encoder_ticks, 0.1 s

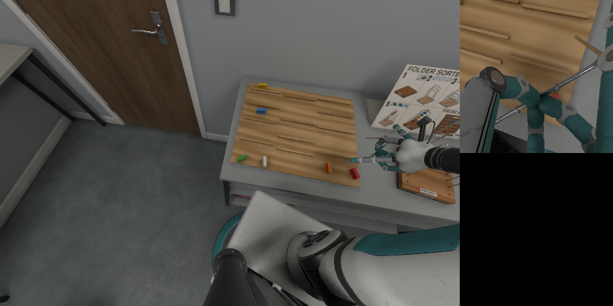R joints 31 8 128 48 51 49, 488 -90 185, 35 46 -82, -29 -78 -56, 2, tips 0 -8 133, 101 -32 139, 6 7 134, -6 7 134, -99 -32 140. Torso joints 641. Base. Camera -6 216 765, 37 21 -90, 49 -87 0
2403,2134,3504,2590,2628,2609,2,0,-8,133,101,-32,139,6,7,134,-6,7,134,-99,-32,140,641,0,0,2048

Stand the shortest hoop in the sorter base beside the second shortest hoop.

2506,2131,3535,2662,2586,2649,0,0,-3,130,103,-33,137,2,3,130,-2,3,130,-104,-33,137,641,0,0,2048
